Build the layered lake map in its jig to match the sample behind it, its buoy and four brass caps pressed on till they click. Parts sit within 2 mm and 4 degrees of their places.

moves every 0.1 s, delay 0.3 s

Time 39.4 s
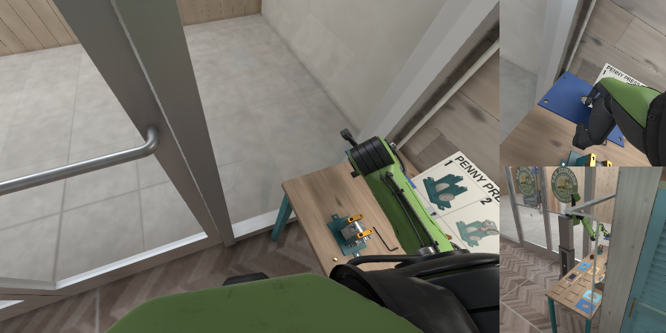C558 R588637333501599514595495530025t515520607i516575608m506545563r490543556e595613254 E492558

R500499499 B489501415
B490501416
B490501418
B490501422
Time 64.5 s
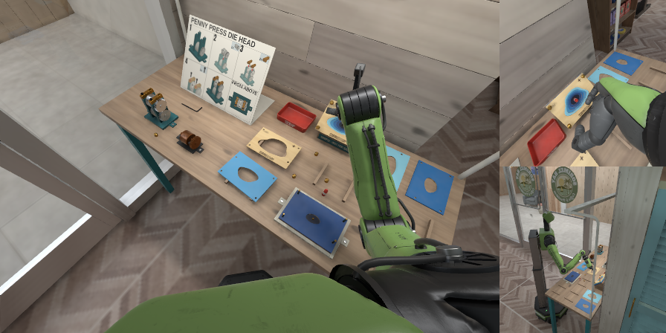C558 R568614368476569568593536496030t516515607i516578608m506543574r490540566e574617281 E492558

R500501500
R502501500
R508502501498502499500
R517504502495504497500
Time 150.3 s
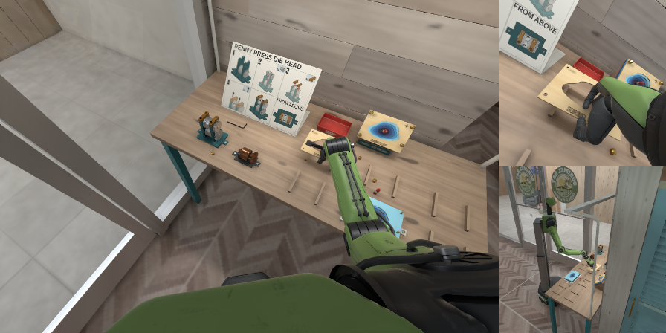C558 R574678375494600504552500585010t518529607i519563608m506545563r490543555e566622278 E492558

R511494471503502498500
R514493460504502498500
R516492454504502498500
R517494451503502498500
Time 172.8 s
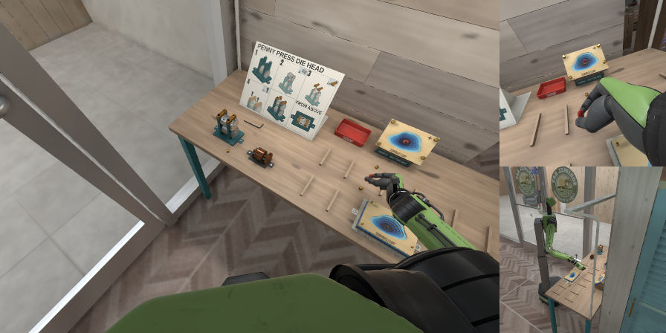C558 R607666346460569561588510546001t515536624i516558625m507545564r490542556e608600238 E492558

R456472514503503506500
R459472513503503506500t502511497i501490497m500500499r500501499
R469478509502502505500
R480486505501501503500
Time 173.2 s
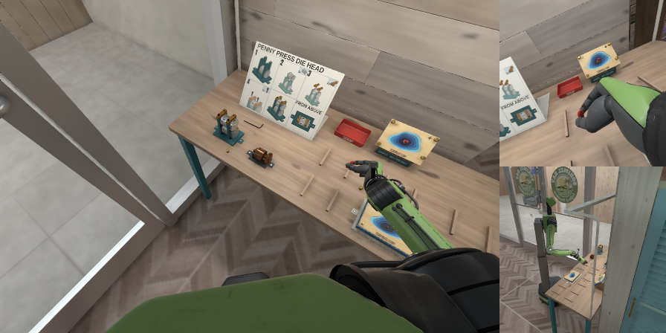C558 R588656353458563566589515542001t515536624i516558625m507545564r490542556e601608240 E492558

R491494502501500502500
hold
hold
hold
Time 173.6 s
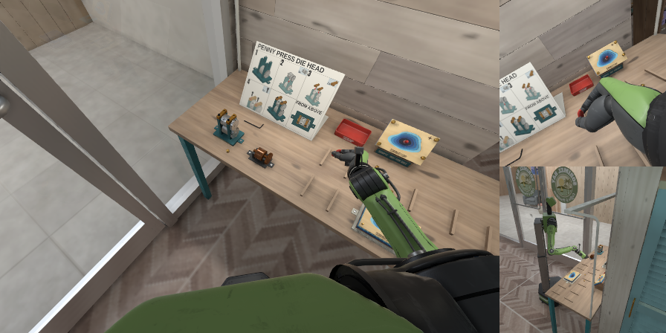C558 R575646357457558569590520539001t515536624i516558625m507545563r490543556e595615243 E492558

R499500500
B498500496
B493500483
B487500464
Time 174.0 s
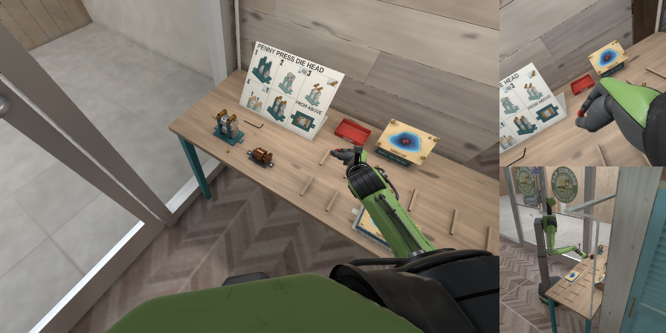C558 R574646357456557570589520540001t515536624i516558625m507545563r490543556e594615243 E492558

R502499497500500500500 B481501448
B477501437
R502499497 B475501435
R500499499 B477501439
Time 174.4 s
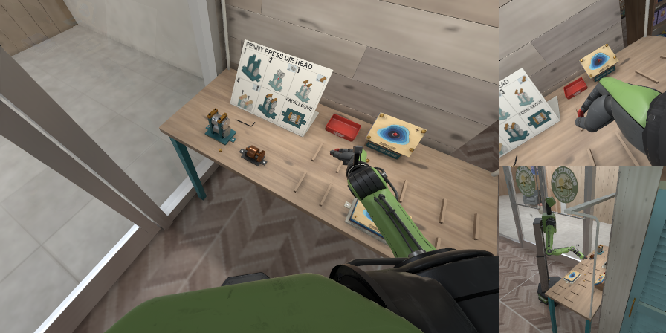C558 R574646357456557569589520540001t515536624i516558625m507545563r490543556e593615245 E492558

B480501449
B487501465
R498500502 B494500484
R497501503
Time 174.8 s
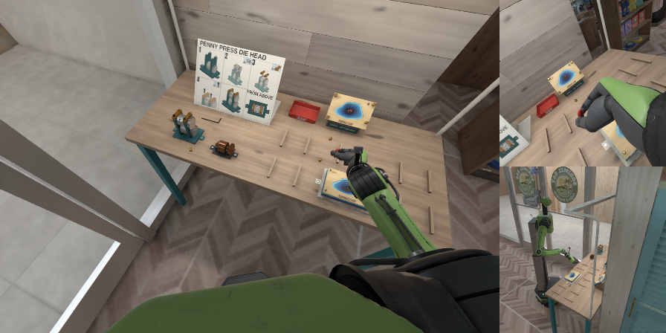C558 R574646358456557570589520540001t515536624i516558625m507545563r490543556e593615247 E492558

R498501504
hold
hold
hold
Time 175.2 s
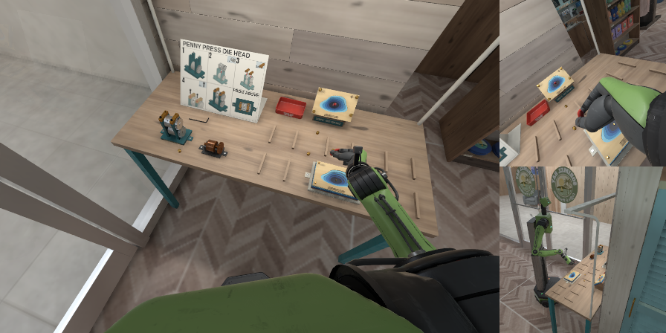C558 R574646357456557569589520540001t515536624i516558625m507545563r490543556e594615243 E492558

hold
hold
R502506498499498498500
R505512494498496496500
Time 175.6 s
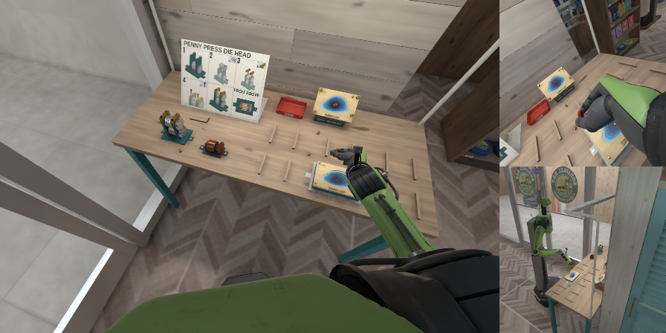C558 R574646358456557570589520540001t515536624i516558625m507545563r490543556e594615243 E492558

R511523488497493493500
R516533483497490491500
R519538481496488489500
R520538480496488489500
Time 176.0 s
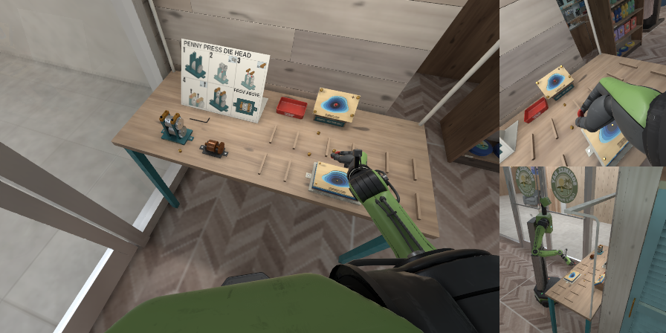C558 R575649356456560567589517543001t515536624i516558625m507545563r490543556e595614242 E492558

R520537479496488489500
R519534478497489489500
R514525483498492492500
R509515489498495495500
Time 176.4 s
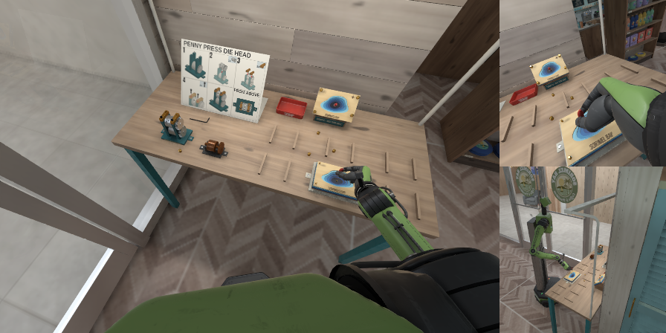C558 R583666347456570556582507557001t515536624i516558625m507545563r490543556e597612237 E492558

R504507495
hold
hold
R499500500500500500500
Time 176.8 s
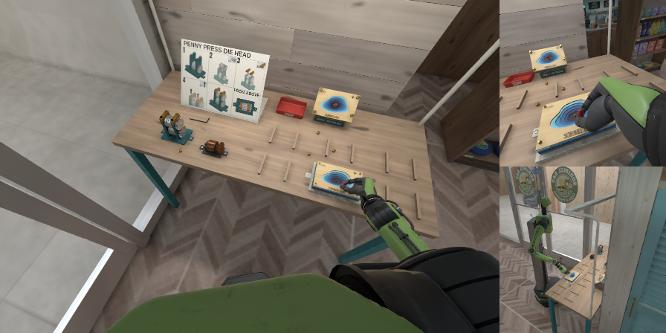C558 R589675341458576549576500565001t515536624i516558625m507545563r490543556e598610234 E492558

hold
R499500504
R499500509500501499500
R499500515500502498500
R498500519501502498500
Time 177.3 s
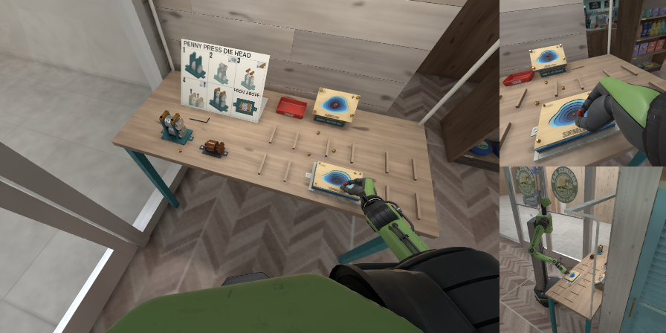C558 R589676341458577549576500565001t515536624i516558625m507545563r490543556e598610234 E492558

R498500519501502498500
R498501517
R499504512
R499506507
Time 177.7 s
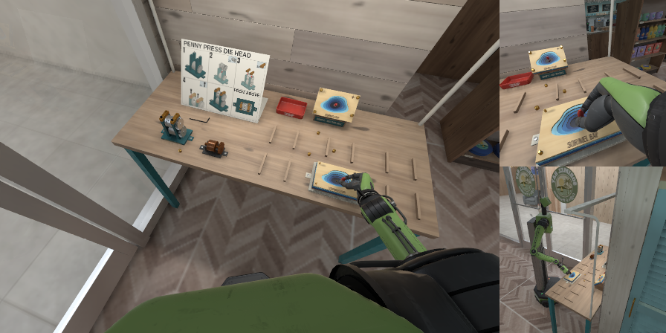C558 R588676347461577550577498564001t515536624i516558625m507545563r490543556e595614237 E492558

R500507503500500500500
R500508501
R500507501
R500505501
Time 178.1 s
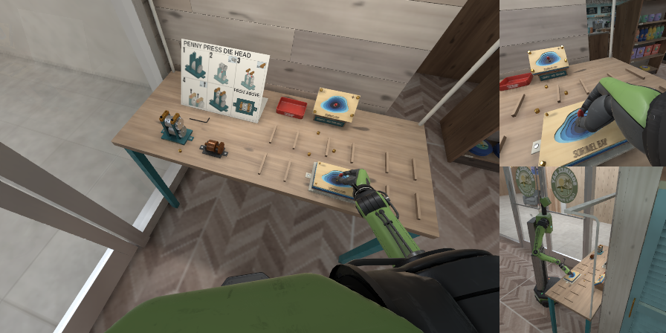C558 R588678351462577551578497563001t515536624i516558625m507545563r490543556e591617241 E492558

hold
R500501499
hold
hold
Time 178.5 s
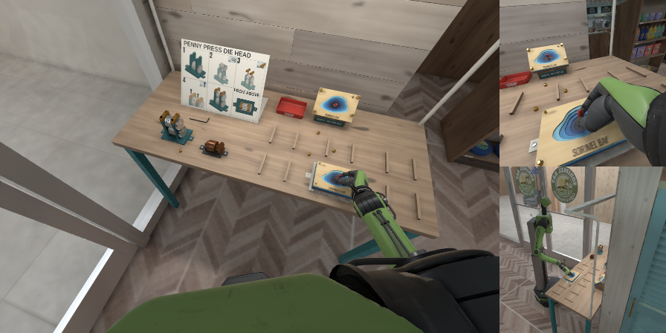C558 R588680352462577551578497563001t515536624i516558625m507545563r490543556e589619242 E492558

R500500500
R501501500501499499500
R501502500
R501503500
R500503500
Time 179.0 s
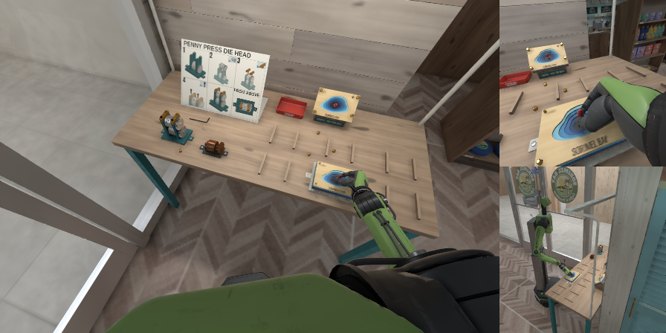C558 R588681352462577551578497563001t515536624i516558625m507545563r490543556e589619242 E492558

R499503500500500500500
R499503500
R500502500
hold
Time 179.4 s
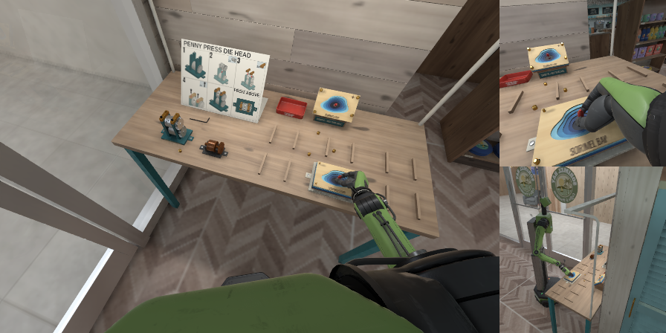C558 R588682352462577551577496564001t515536624i516558625m507545563r490543556e588619243 E492558

hold
Rt501508498i501492497
Rt500503499i500497499
Rt500499500i500501500
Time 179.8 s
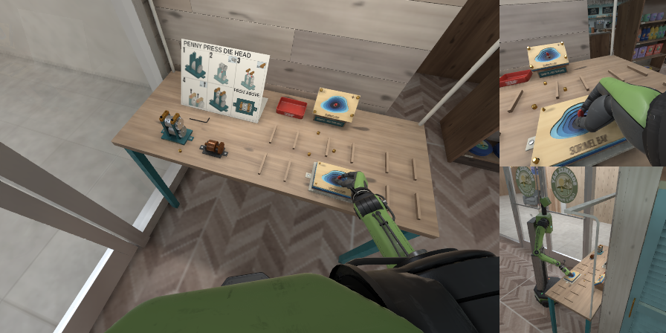C558 R588683352462577551577496564001t515536624i516558625m507545563r490543556e588619243 E492558

Rt500498500i500502500
Rt500497500i499503500
Rt500496500i499504500
Rt500495500i499505500m500499505r500498504
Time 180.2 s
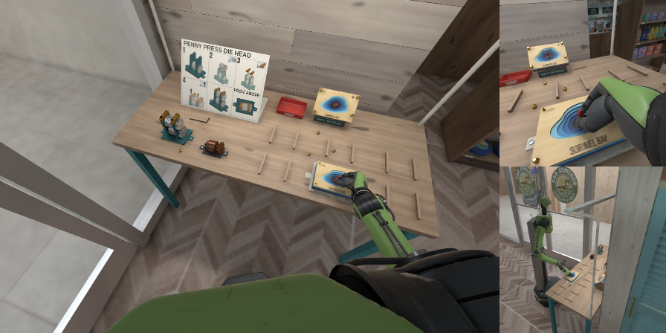C558 R588683352462577551577496564003t515534624i516560626m507545563r490543556e588619243 E492558

Rm500499504r500499505
Ri500502500m500499508r500499505
Rt500499500r500499506
hold
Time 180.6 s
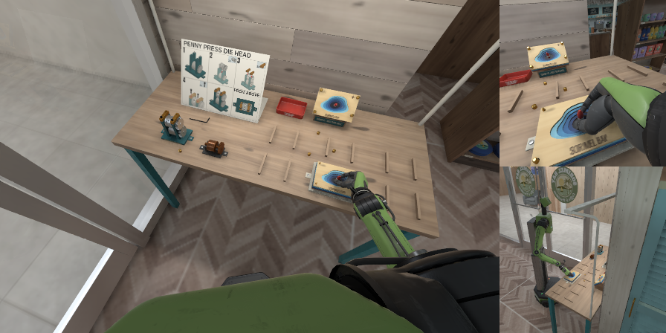C558 R588683352462577551577496564008t515530624i515564625m507544564r490543556e588619243 E492558

R500496500m499500502r500499504
R500491500m499500502
R500489500m500500502
R501490500t500503500i500496500m500501502
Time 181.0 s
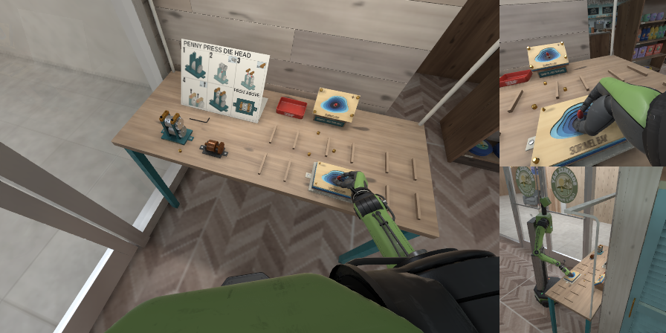C558 R588682352462577551577496564011t515528624i515566626m507543571r490541564e588619243 E492558

R501490500500501500500t501507498i501493498m500501501
R500490501t500502500i500497500
R500493500t501507498i501493498r500500499
Rt500498501i500501501r500500501
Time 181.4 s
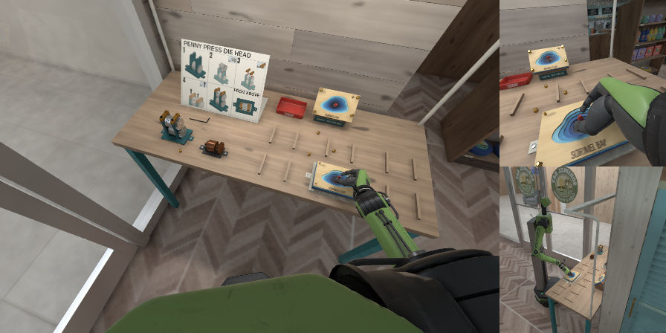C558 R589678352462577551577496563009t515530624i515564626m506543574r490540566e590618242 E492558

R500500500t501506498i501494498m500500499r500500499
Rt500500501i500500501m500500501r500500501
Rt500502501i500498501m500500501
hold
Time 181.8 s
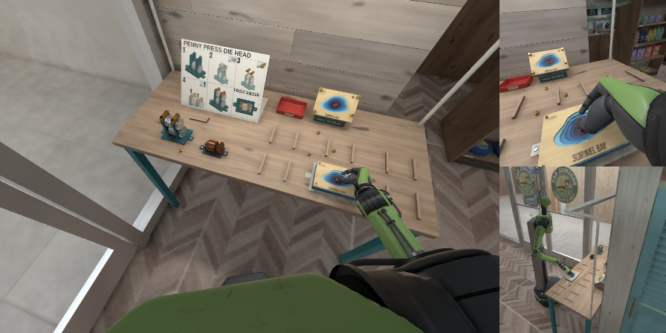C558 R589676352463577552578496563002t515534624i516559625m506544574r490540566e592616242 E492558

Rt499503500i500496500
Rt499505500i500495500
Ri500495500
Rt500504500i501496500
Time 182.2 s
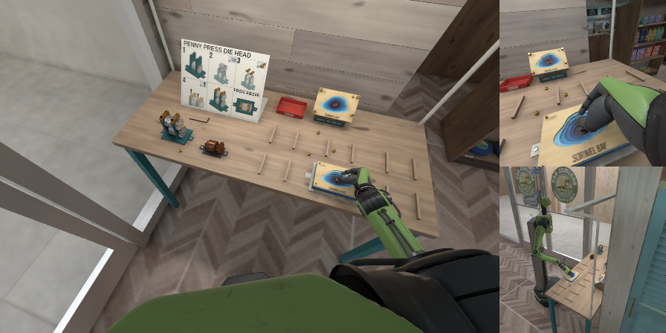C558 R589676352463577552578496563000t516536624i516557626m506544574r490540566e592617242 E492558

Ri501497499
Rt501511497i502488496m500500498r500500498
R500503500t502520492i503479491m500500497r500500497
R500505499t501512495i502487495m500500497r500500497
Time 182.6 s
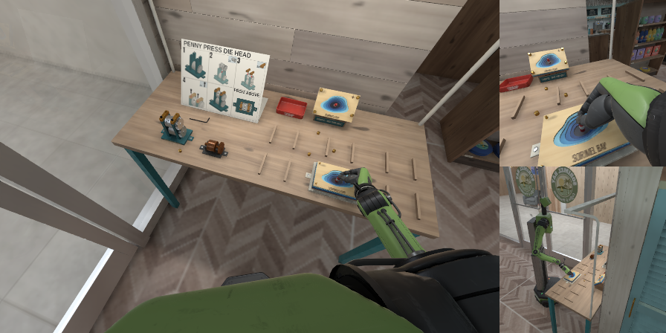C558 R589676352463577552578496563000t515540625i517553626m506544574r490540566e592617242 E492558

R500506499t501504498i501496498m500500497r500500497
R501506499t500503499m500500497r500500497
R502507498499500500500t501511496i502488495m500500497r500500497
R503508497498501500500t501520491i503478490m500500497r500501497
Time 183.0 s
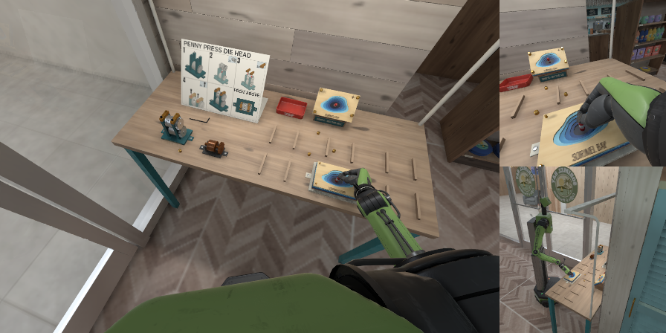C558 R589677352462577552578496563000t515542624i517551626m506544571r490540563e591617242 E492558

R504509497t500517493i502480492m500500497
R504510497t500512496i501485494
Rt500510497i501486495
Rt499506498i499491497m500500501r500500501
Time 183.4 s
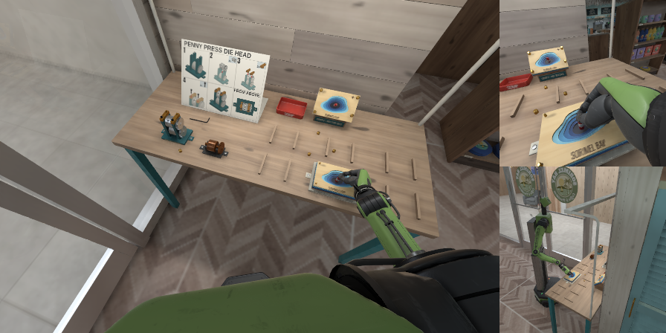C558 R589678352462577552578496563000t516543623i518552626m506544568r490541559e591617242 E492558

R501505500m500500502r500500502
R500502500i501492497m500500502
R500499501499500499500t500503499i500497499m500500503r500500502
R499496502t500501500i500501500m500500505r500499504
